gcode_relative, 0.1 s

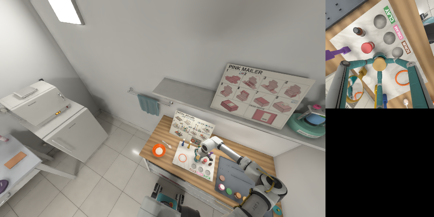R 497 -167 77, 1 2 -100, -42 91 1, 37, tips 0 -25 199, 21 12 200, -22 13 199. Base. Camera 55 20 1165, 62 25 -74, 36 -93 -1

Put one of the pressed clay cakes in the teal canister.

G91 G1 X-0.1 Y0.3 Z-1.9 A0.0 B0.0 C0.0 S22.1
